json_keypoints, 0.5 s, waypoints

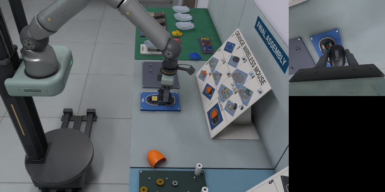R 611 -163 881, 0 0 -100, -18 -98 0, 52. Base. Camera 494 -1045 1648, 2 75 -66, 100 0 2
{"arm": {"points": [610.8, -162.5, 1001.2, 617.2, -127.7, 881.1, 604.3, -198.4, 881.4]}, "base": [0.0, 0.0, 0.000]}

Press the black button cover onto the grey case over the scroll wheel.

{"arm": {"points": [626.4, -127.8, 967.8, 626.0, -93.0, 847.8, 625.8, -162.5, 847.8]}, "base": [0.0, 0.1, 0.000]}
